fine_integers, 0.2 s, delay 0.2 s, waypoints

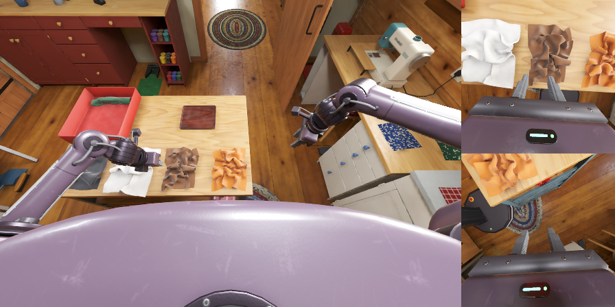R 465 -264 256, 14 17 -98, 93 -35 8, 40. L 380 325 203, 26 -1 -97, 0 -100 1, 39. Base. Head 0 63. Camera 96 10 839, 46 -1 -89, 0 -100 1
46479,-26410,25577,-25136,-17578,-3303,4015,38017,32533,20289,31085,-50,4116,3949,0,0,0,-2,10995

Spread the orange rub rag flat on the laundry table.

46295,-27083,25453,-25112,-17567,-3312,3962,37858,31903,20534,31131,-44,4146,3949,567,2215,-4,126,10965
